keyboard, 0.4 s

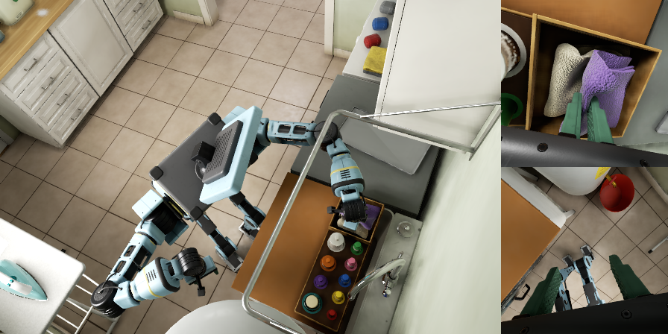R -392 1430 343, 1 100 0, -88 1 -47, 66. L 179 1492 564, 12 96 24, 43 -27 86, 9. Base. Camera 1596, -14 87 48, 99 16 0

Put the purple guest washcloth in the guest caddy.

L> a3 f8 s5 k2 j1 x3
